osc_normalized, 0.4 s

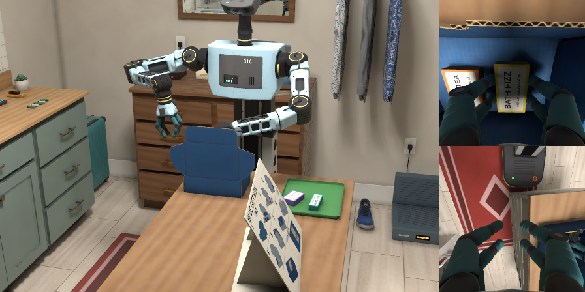R 338 -242 1019, -1 14 -99, -1 99 14, 26, tips 18 -21 131, 19 21 131, -19 21 131, -19 -22 131. L 473 53 883, 0 0 -100, -7 100 0, 44, tips 19 30 130, 19 -30 131, -19 -31 131, -19 30 131. Base. Camera 2436 726 1842, -88 -31 -36, -33 94 -1

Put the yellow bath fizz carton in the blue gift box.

[0.000, 0.000, 0.000, 0.000, 0.000, 0.000, 0.52, 0.000, 0.000, 0.000, 0.000, 0.000, 0.000, 0.000, 0.000, 0.000, 0.000, 0.000, 0.000, 0.000, 0.000, 0.000, 0.000, 0.000, 0.000, -0.06, 0.000, 0.154, 0.024, 0.000, -0.212, 0.049, 0.000, -0.212, 0.049, 0.000, 0.212, 0.048, 0.000, 0.000, 0.000]
